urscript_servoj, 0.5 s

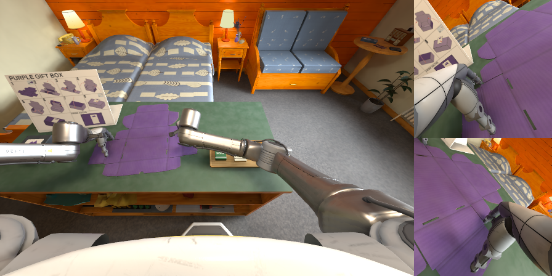R joints 49 11 -64 94 23 -79 53, 611 123 20, -8 -4 -100, 88 47 -9, 69, tips 9 -10 133, 17 103 137, 6 47 80, -11 43 72. L joints 62 90 -109 111 22 -31 100, 563 511 20, -9 -2 -100, -96 -26 10, 69, tips 9 10 133, 16 -104 137, 6 -47 80, -11 -43 72. Torso joints 794. Base. Head 0 52. Camera 160 3 625, 60 0 -80, 0 -100 0
servoj([0.8616, 0.2000, -1.1241, 1.6477, 0.4059, -1.3807, 0.9271]) # right
rq_move(86) # right
set_thumb([0.009, -0.010, 0.133]) # right
set_index([0.017, 0.103, 0.137]) # right
set_middle([0.006, 0.047, 0.080]) # right
set_ring([-0.011, 0.043, 0.072]) # right
servoj([1.0754, 1.5687, -1.8979, 1.9310, 0.3793, -0.5401, 1.7419]) # left
rq_move(85) # left
set_thumb([0.009, 0.010, 0.133]) # left
set_index([0.016, -0.104, 0.137]) # left
set_middle([0.006, -0.047, 0.080]) # left
set_ring([-0.011, -0.043, 0.072]) # left
set_torso([0.794])
set_base([0.000, 0.000, 0.0000])
set_head([-0.0019, 0.9089])

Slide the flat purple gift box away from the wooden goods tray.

servoj([0.7936, 0.2298, -1.1594, 1.7981, 0.3650, -1.4470, 0.9429]) # right
rq_move(85) # right
set_index([0.017, 0.104, 0.136]) # right
set_middle([0.006, 0.047, 0.081]) # right
servoj([1.0626, 1.5910, -1.9161, 1.9782, 0.3298, -0.5641, 1.7953]) # left
set_index([0.017, -0.104, 0.136]) # left
set_middle([0.006, -0.047, 0.081]) # left
set_ring([-0.011, -0.044, 0.072]) # left
set_torso([0.795])
set_base([0.000, 0.000, 0.0001])
